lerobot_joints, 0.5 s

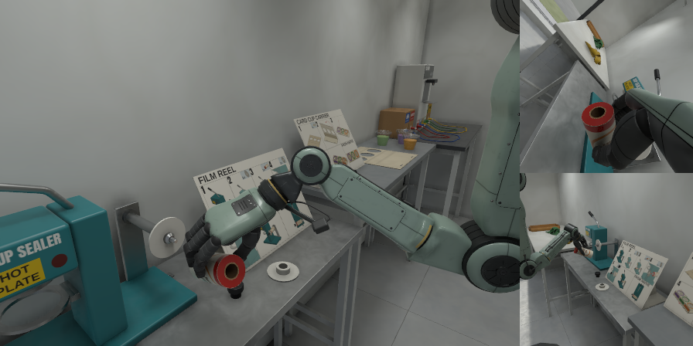R joints -27 -6 126 22 -71 -52, 462 287 940, 42 9 -90, 23 95 20, 49, tips 21 22 149, 27 91 150, 5 89 149, -16 84 145. Torso joints 688. Base. Camera 49 597 1297, 66 -69 -32, -73 -69 -1
{"j1.pos": -27.3, "j2.pos": -5.9, "j3.pos": 125.7, "j4.pos": 22.4, "j5.pos": -71.1, "j6.pos": -52.3, "grip.pos": 42, "thumb_x.pos": 20.5, "thumb_y.pos": 22.1, "thumb_z.pos": 148.6, "index_x.pos": 26.8, "index_y.pos": 90.9, "index_z.pos": 149.8, "middle_x.pos": 4.7, "middle_y.pos": 89.2, "middle_z.pos": 149.4, "ring_x.pos": -16.3, "ring_y.pos": 84.0, "ring_z.pos": 145.3, "t1.pos": 687.5, "forward.pos": 0.0, "left.pos": 0.0, "turn_left.pos": 0.0}

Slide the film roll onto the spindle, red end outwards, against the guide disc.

{"j1.pos": -34.0, "j2.pos": -6.3, "j3.pos": 127.7, "j4.pos": 14.8, "j5.pos": -67.0, "j6.pos": -70.8, "grip.pos": 30, "thumb_x.pos": 22.4, "thumb_y.pos": 48.8, "thumb_z.pos": 142.4, "index_x.pos": 26.5, "index_y.pos": 71.7, "index_z.pos": 145.9, "middle_x.pos": 5.1, "middle_y.pos": 80.7, "middle_z.pos": 147.3, "ring_x.pos": -16.3, "ring_y.pos": 84.5, "ring_z.pos": 145.3, "t1.pos": 687.6, "forward.pos": 0.0, "left.pos": 0.0, "turn_left.pos": 0.0}
